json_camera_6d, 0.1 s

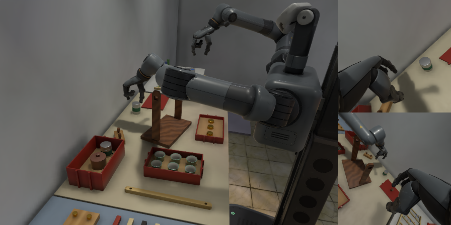R 159 -311 1266, -3 89 46, -100 0 -8, 28, tips 17 16 123, 26 77 125, 6 44 75, -13 41 67. L -169 -66 1180, -3 89 46, 95 17 -28, 37, tips 16 -10 124, 27 -83 125, 6 -44 75, -13 -40 67. Base. Camera 636, 4 -89 -46
{"right": {"position": [0.159, -0.311, 1.266], "rotation": [0.071, 0.465, -0.882, -0.997, 0.004, -0.078], "gripper": 0.028, "thumb": [0.017, 0.016, 0.123], "index": [0.026, 0.077, 0.125], "middle": [0.006, 0.044, 0.075], "ring": [-0.013, 0.041, 0.067]}, "left": {"position": [-0.169, -0.066, 1.180], "rotation": [0.325, -0.425, 0.845, 0.945, 0.175, -0.275], "gripper": 0.037, "thumb": [0.016, -0.010, 0.124], "index": [0.027, -0.083, 0.125], "middle": [0.006, -0.044, 0.075], "ring": [-0.013, -0.040, 0.067]}, "base": [0.000, 0.000, 0.000]}

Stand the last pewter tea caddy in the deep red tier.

{"right": {"position": [0.159, -0.311, 1.265], "rotation": [0.071, 0.464, -0.883, -0.997, 0.004, -0.078], "gripper": 0.029, "thumb": [0.017, 0.016, 0.123], "index": [0.026, 0.078, 0.125], "middle": [0.006, 0.044, 0.075], "ring": [-0.013, 0.041, 0.066]}, "left": {"position": [-0.174, -0.073, 1.231], "rotation": [0.366, -0.417, 0.832, 0.930, 0.202, -0.307], "gripper": 0.037, "thumb": [0.016, -0.010, 0.124], "index": [0.026, -0.083, 0.125], "middle": [0.006, -0.044, 0.075], "ring": [-0.013, -0.040, 0.067]}, "base": [0.000, 0.000, 0.000]}
